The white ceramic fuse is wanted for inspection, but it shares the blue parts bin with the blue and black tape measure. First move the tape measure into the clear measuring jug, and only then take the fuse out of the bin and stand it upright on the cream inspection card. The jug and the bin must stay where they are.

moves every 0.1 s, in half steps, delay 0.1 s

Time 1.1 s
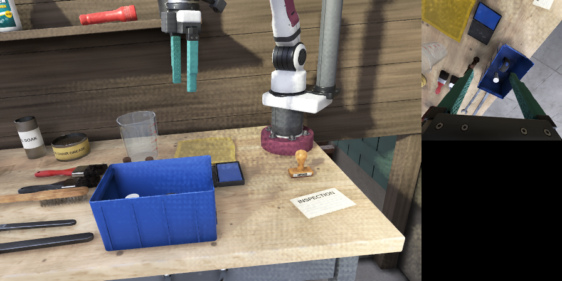C524 R482536402488599500541505409073

R483560435493532510500
R482570437493532510497
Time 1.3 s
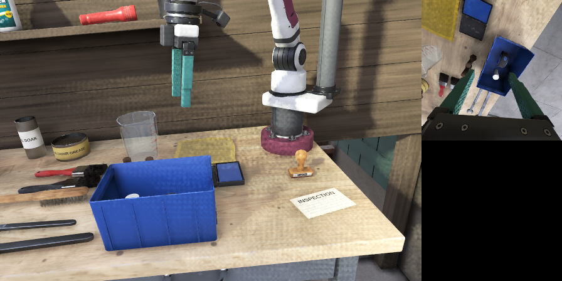C524 R480542395485599500529504404069

R481578444491528508500
R483584453491522508500
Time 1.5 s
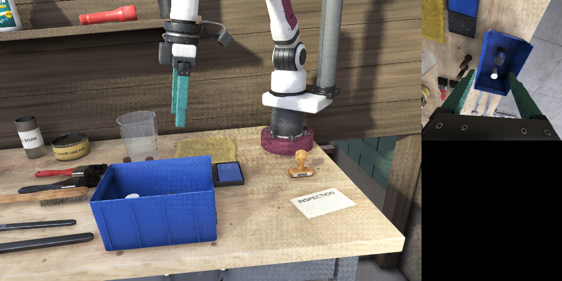C524 R478550389481598500517503402066

R485582467492516507500
R490574480495510504496
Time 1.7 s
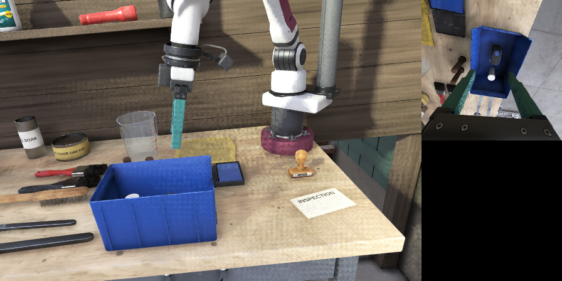C524 R477560384479598499510502400066

R494560491
R495544496499502502500
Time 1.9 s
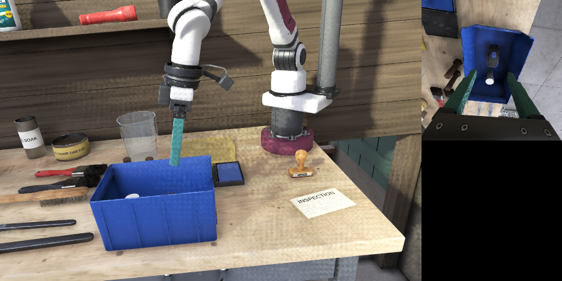C524 R476567383478598499507501400062

R497524498
R500508500
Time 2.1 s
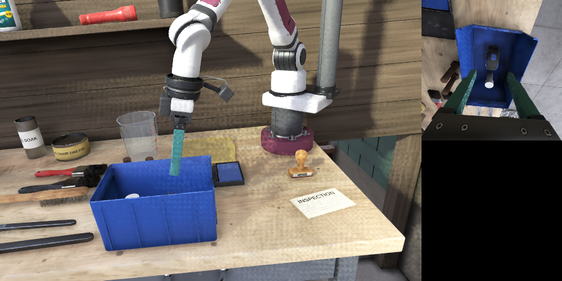C524 R475571382477597499506500400062

hold
hold
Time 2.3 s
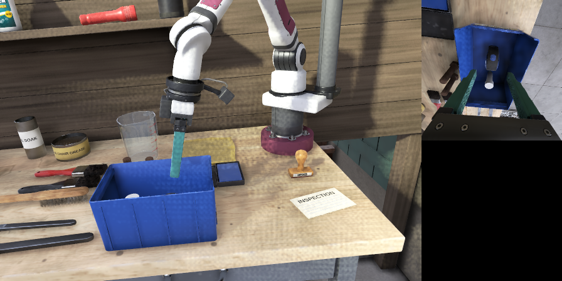C524 R475572382477597499506500400062

R498504499
R496518499
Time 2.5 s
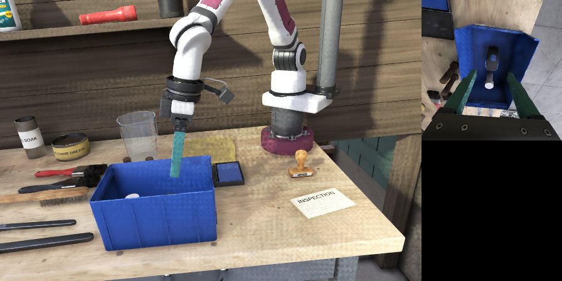C524 R475572382477597499506500400062

R493534500500500500497
R487554501500502500500
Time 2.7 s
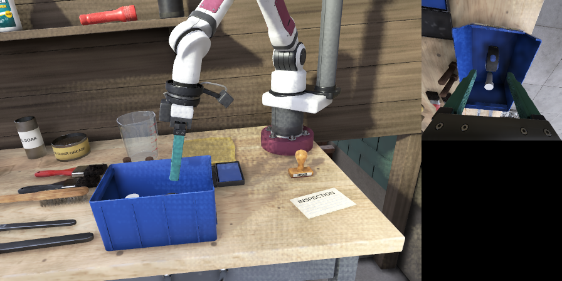C524 R475574382477597499506500400062

R484568498
R484568498499502502500
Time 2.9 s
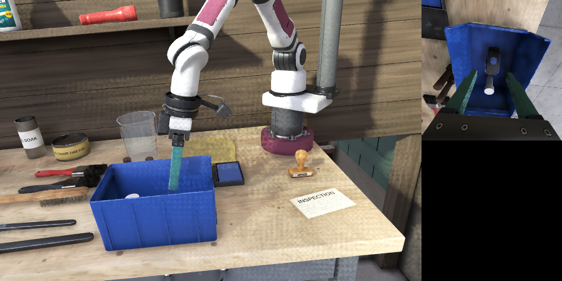C524 R473581382478597499505501400059

R487562498499502502495
R490548500
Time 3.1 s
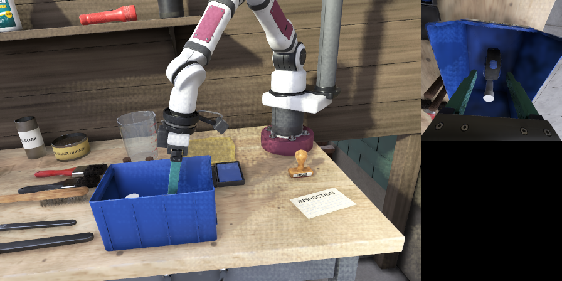C524 R472588382477597499504500400055

R493532500500502500500
R496516499
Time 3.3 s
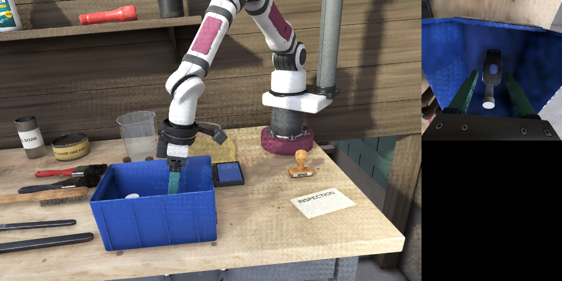C524 R471593382477597499504500400054

hold
hold
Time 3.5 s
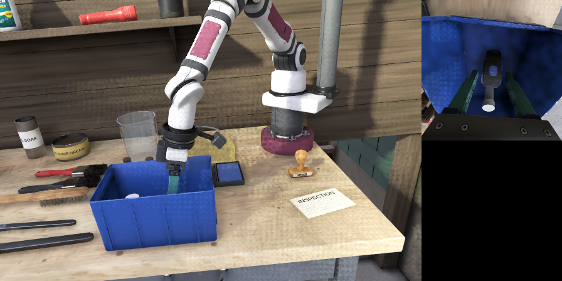C524 R470594382477597500503500400054

R500500500500500500460
R500500500500500500460
R500500500500500500460
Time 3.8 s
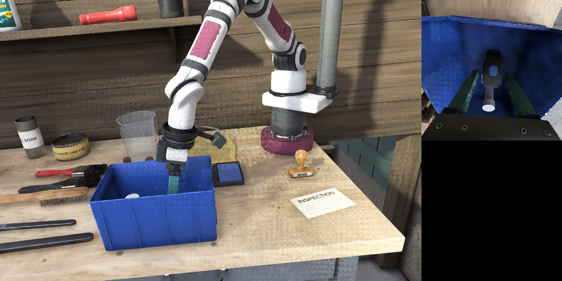C524 R470594382477597500503500400054

R500500500500500500460
R500500500500500500468
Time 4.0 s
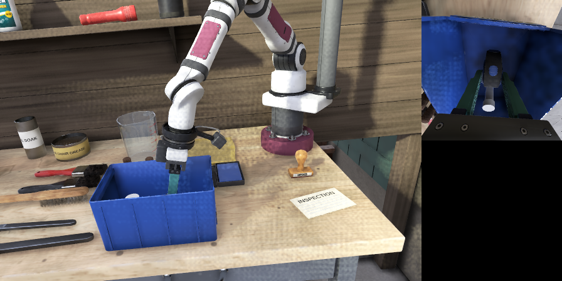C524 R470594382477597500503500400032

hold
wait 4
R500478500
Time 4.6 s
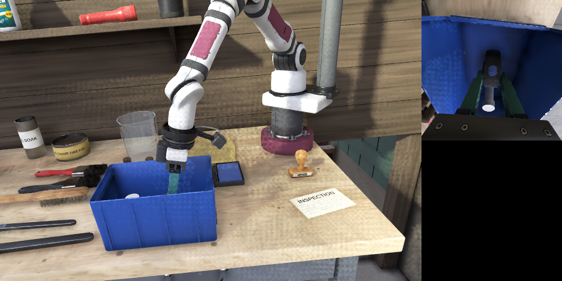C524 R470594382477597500503501400032

R500454500
R500424500
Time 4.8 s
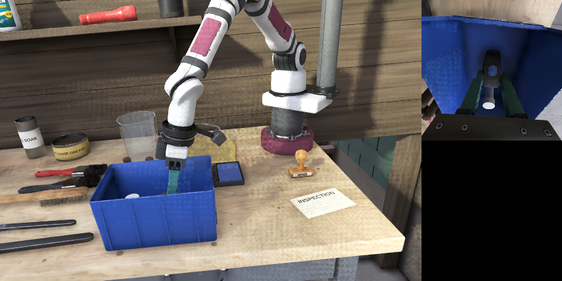C524 R470591382477597500503500400032

R500402500
R500390500
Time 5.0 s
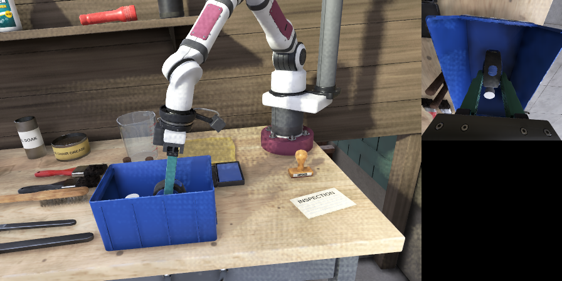C524 R470582382477597499503500400032

R498388503
R493392517500506500500
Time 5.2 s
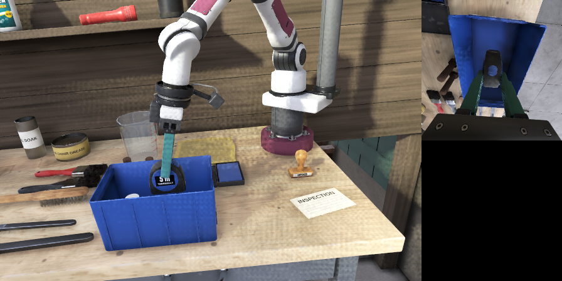C524 R470571382477597499504500400032

R484400535501512498500
R472426562502520497500
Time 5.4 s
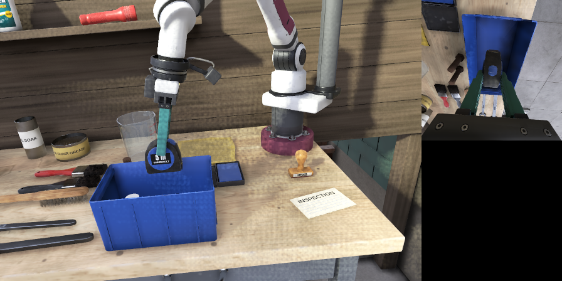C524 R469559385478597500501500400032

R463456587504528495500
R458480601505532496500
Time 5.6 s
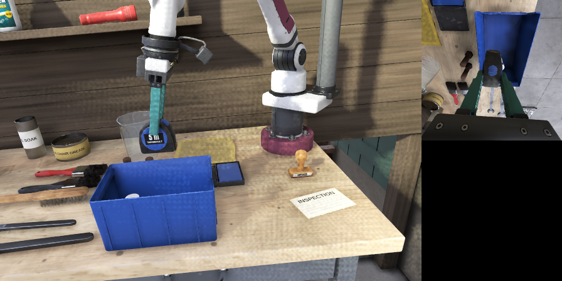C524 R466552392480598502492501400032

R456496607505534496500
R456502607507536498500
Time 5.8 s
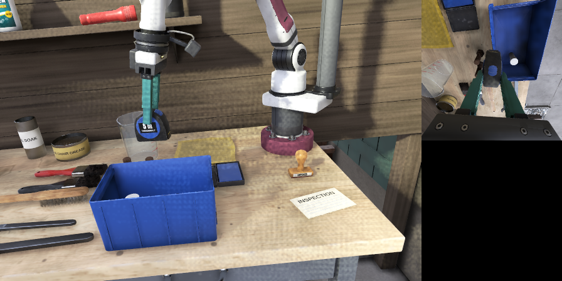C524 R462551403482598506480502402032

R456504607508536496500
R456504607507534498500
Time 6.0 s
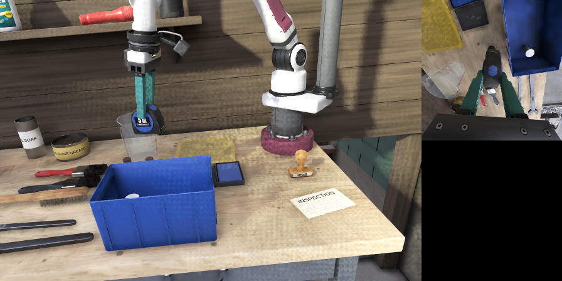C524 R457552415484598510468505406032

R455504609508534499500
R456502607510534500500
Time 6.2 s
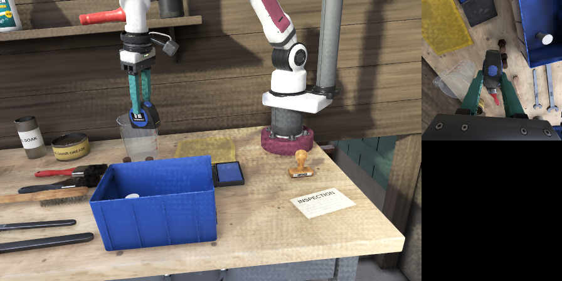C524 R452552426487598514456507410032

R456502607509534502500
R456504607509534502500
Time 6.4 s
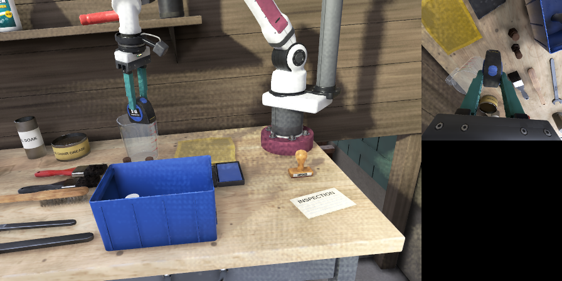C524 R448552438490598518445510417032

R458504605509534502500
R460502595509530502500
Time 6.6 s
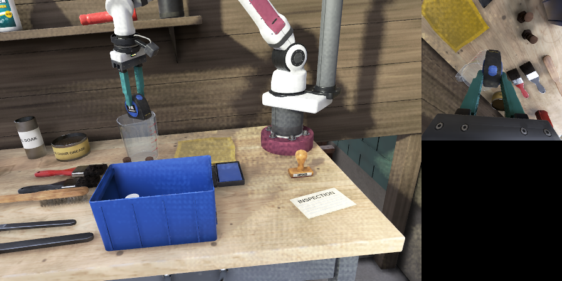C524 R443553449492597522435512425032

R465502581509524502500
R475502561508518503500
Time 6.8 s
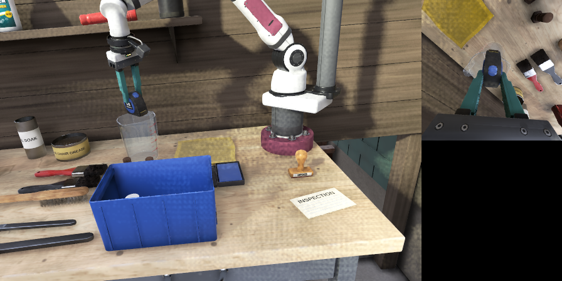C524 R439553459495597526428514432032

R483500540506514502500
R492500521
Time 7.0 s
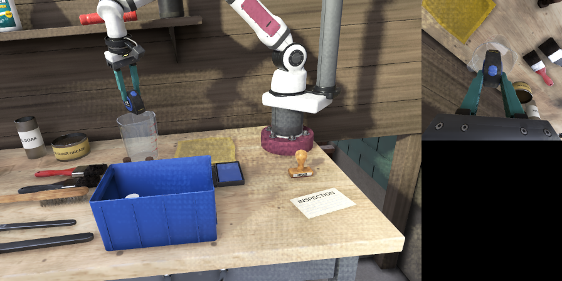C524 R437554465495596528423515437032

R497500508502502501500
hold
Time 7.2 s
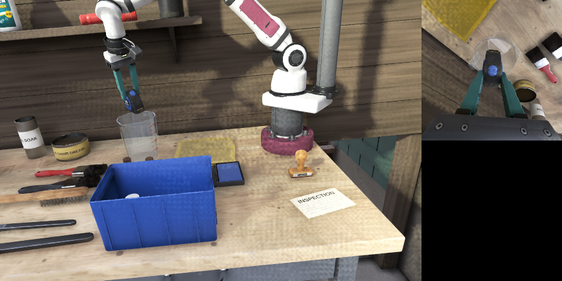C524 R436554466496596529422515439032

hold
R501516498499500502500
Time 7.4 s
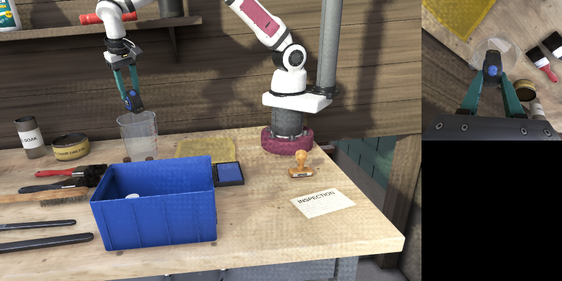C524 R436554466496596529422515439032

R503536500499500504500
R504552501498500506500
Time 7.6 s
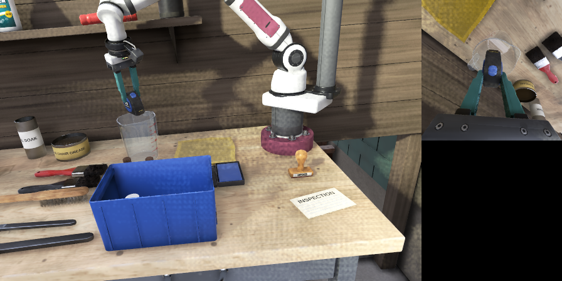C524 R436556466495596529422514439032

R504562501496498505500
R504566501496498505500
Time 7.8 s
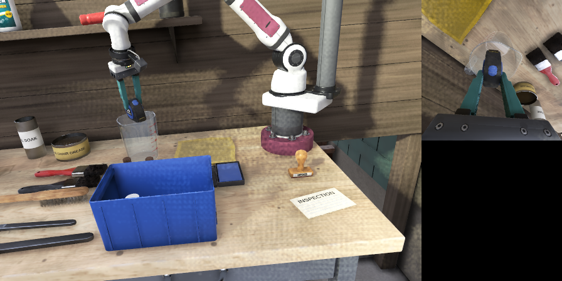C524 R437563466492596528422512439032

R503564502496500505500
R502564501495500504500
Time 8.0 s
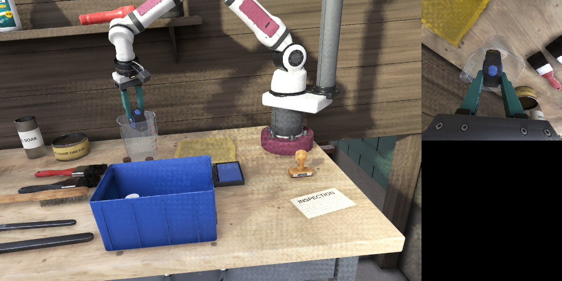C524 R437570467490596527422509438032

R502562501496498502500
R502558501496498502500
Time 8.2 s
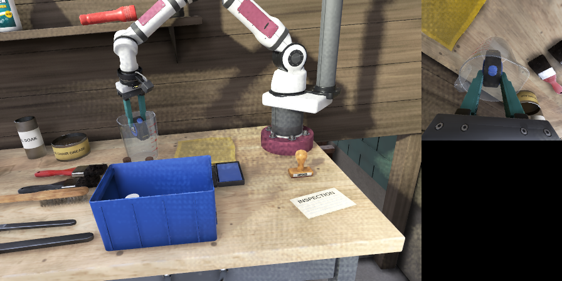C524 R437578467489596525422507438032

R502554501495500504500
R500548500495500504500
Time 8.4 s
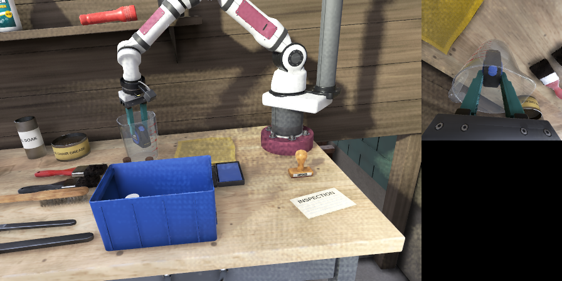C524 R437584467488596523422506437032

R500542500496500502500
R499534502496500502500
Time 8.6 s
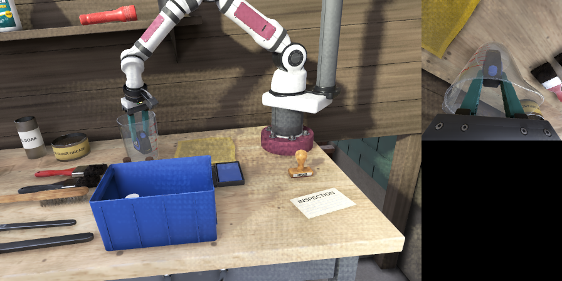C524 R437589467487597522422504437032

R500526500
R500512500
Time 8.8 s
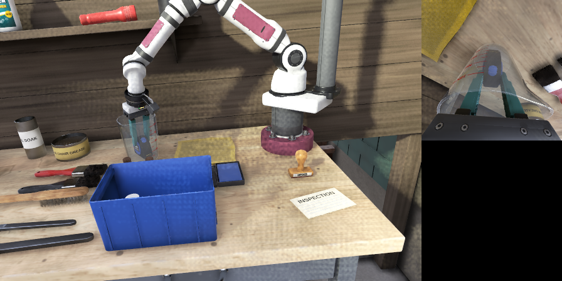C524 R437593467486597520422502437032

hold
hold
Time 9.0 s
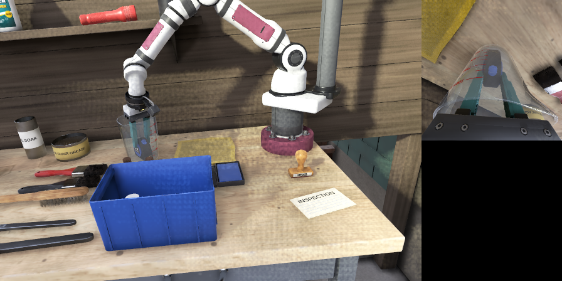C524 R437594467486597520422502437032

hold
R500500500498500499511
hold
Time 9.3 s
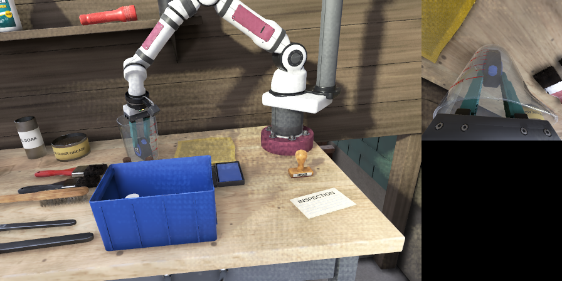C524 R437594467486597520422502437032

hold
hold
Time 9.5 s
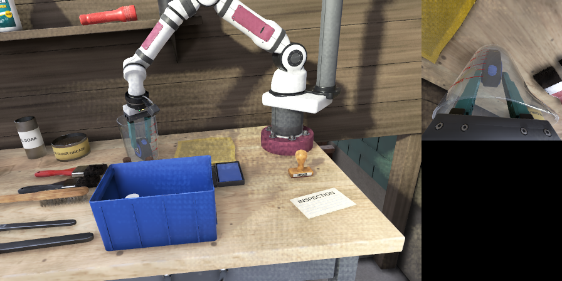C524 R437594467487597520422502437043

R503490500502500501500
R503472500503500500500
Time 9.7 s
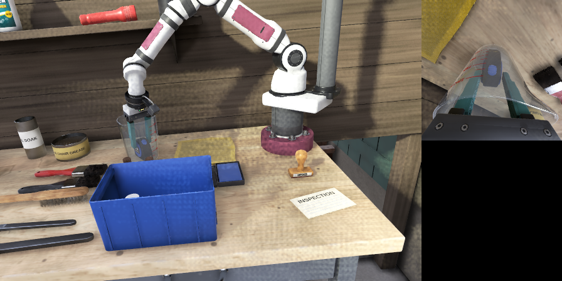C524 R437594467487597520422502437043

R500448500507500498500
R498428499508500496500
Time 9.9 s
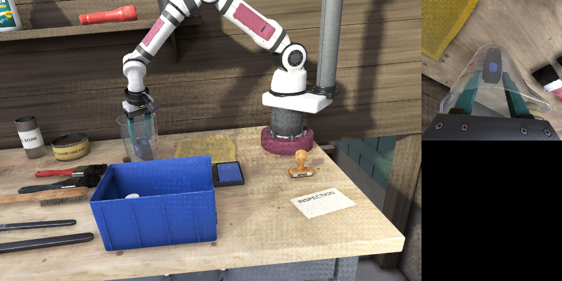C524 R437590467487597521422503437043

R498416499508500496500
R500414497506502495500
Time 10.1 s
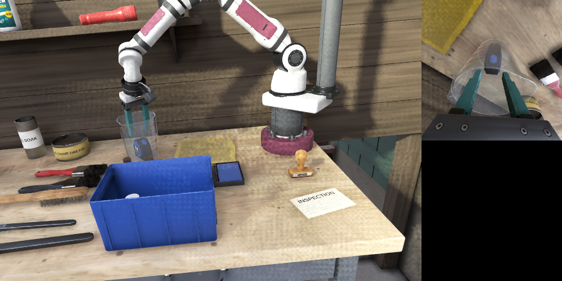C524 R437581467488596524422506437043

R499412494505502494500
R500408490505498494500
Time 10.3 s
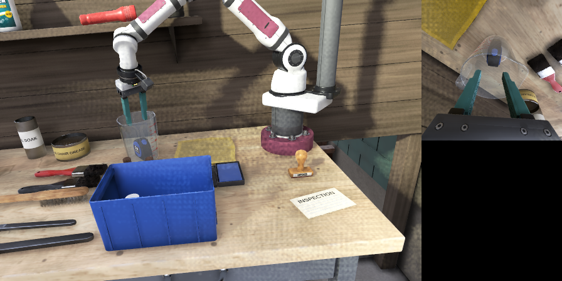C524 R437572467490596526422509438043

R504416468503492492500
R509434437498484489500
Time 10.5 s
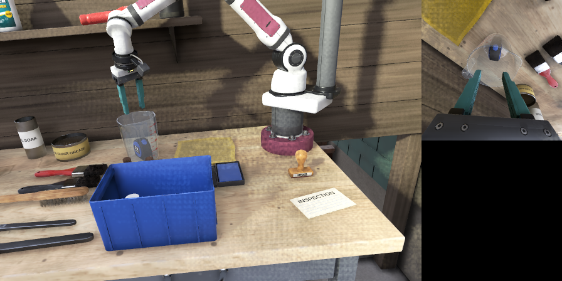C524 R437562465491596527423511437043

R512460412494474488500
R516486397493468490500
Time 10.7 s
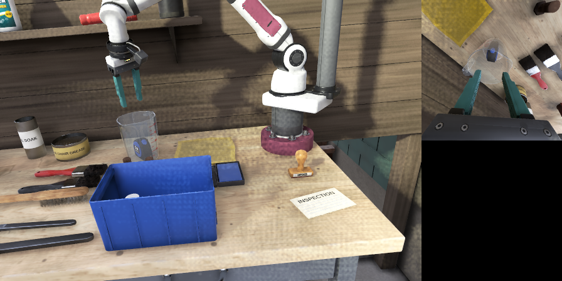C524 R438555457494596526428513432043

R518502391490466490500
R519508390489466492500
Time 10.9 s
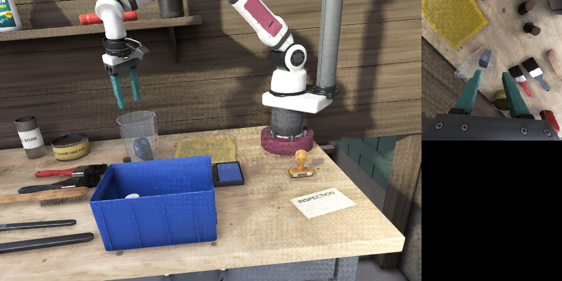C524 R440554446494597522438514423043

R517508389488466493504
R517508389488466493500
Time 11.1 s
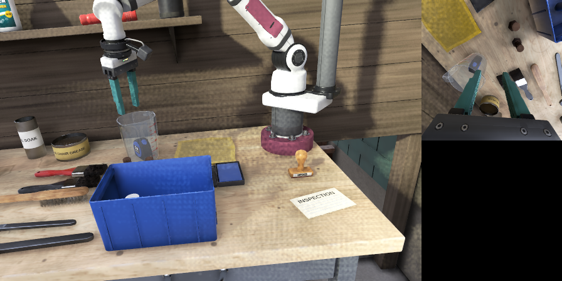C524 R442555434494598518448512415043

R518508387488466493508
R518508387486466495500
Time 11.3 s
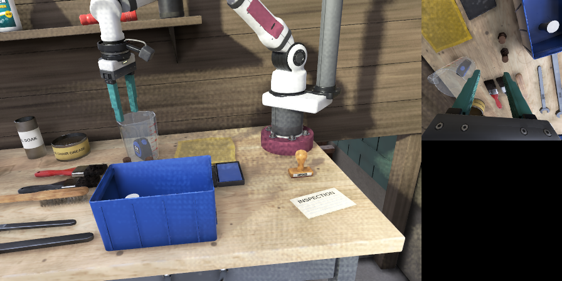C524 R444556422495599513460510409050

R517506389487464498504
R517506389487464498500
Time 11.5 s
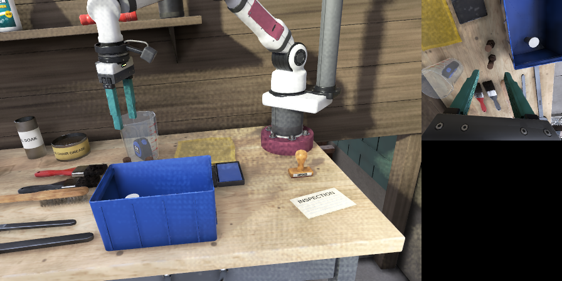C524 R446556410495600508472507404054

R519514390488466496504
R516526393488466496500
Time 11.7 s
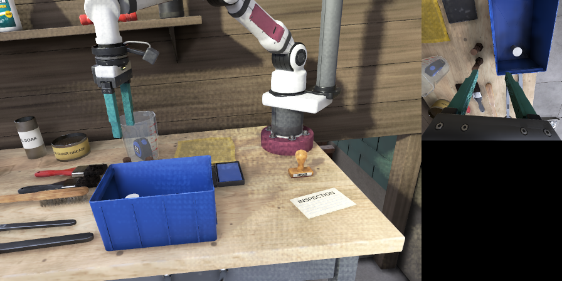C524 R448557398495600504484503401058

R513540411491472496500
R509556440496482495500
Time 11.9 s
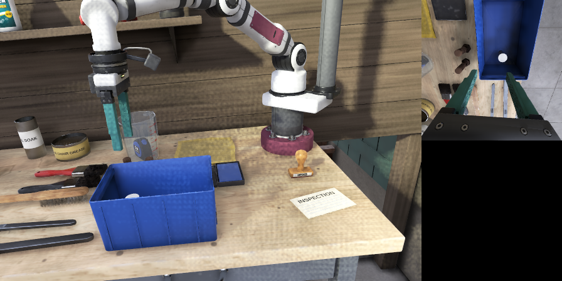C524 R450560388497600500496500400059

R505558466498490496500
R501548486500494497500
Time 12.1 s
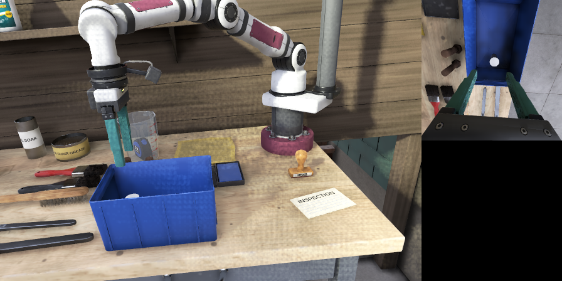C524 R451566383499600500502500400059

R501530496
R501514498
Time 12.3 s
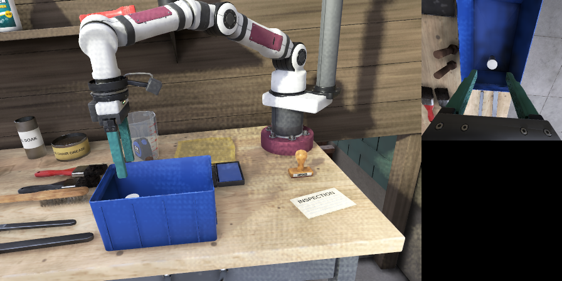C524 R451571382500600500503500400059

R500502500500500500500
hold
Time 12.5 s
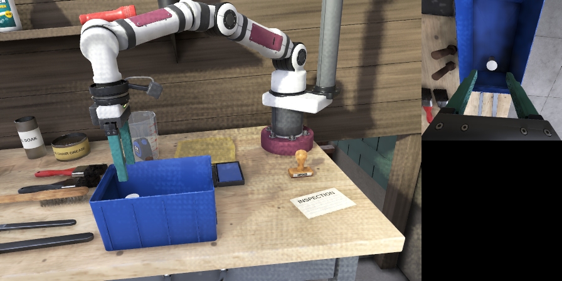C524 R451571381500600500503500400059

hold
R498520499
